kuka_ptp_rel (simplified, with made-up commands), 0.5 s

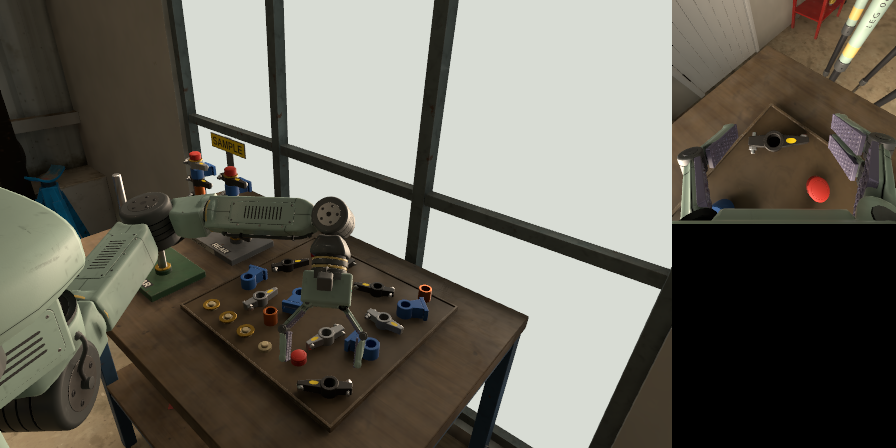R joints -25 96 82 107 41 89 79, 489 -275 899, -64 -18 -75, -28 96 1, 109. Torso joints 579. Base. Camera 0 -486 1443, 82 32 -47, 37 -93 2

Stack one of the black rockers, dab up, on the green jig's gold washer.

PTP_REL {A1 0.56, A2 -0.33, A3 0.23, A4 -0.39, A5 0.23, A6 -0.17, A7 0.17}
SET_torso({t1 1.0})
